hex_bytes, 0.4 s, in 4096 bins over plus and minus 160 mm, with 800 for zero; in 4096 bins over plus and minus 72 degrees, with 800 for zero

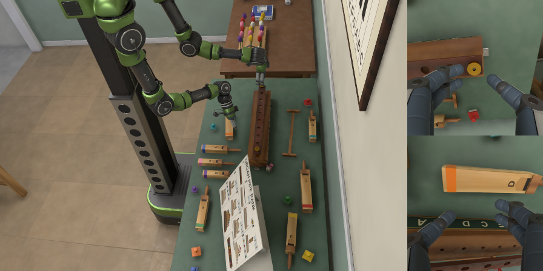R -37 1384 1255, 14 97 20, -16 -17 97, 57, tips 0 -38 145, 12 37 147, -12 37 146. L 140 1323 1494, 1 100 0, 34 -1 94, 34, tips 0 26 145, 12 -25 146, -12 -25 146. Base. Camera 1481, -11 76 64, 99 14 0

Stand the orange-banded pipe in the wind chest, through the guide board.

85690B86880089454D8AE800800800800800800800800800800800800800800800BBC800800800800800800800800800800800800
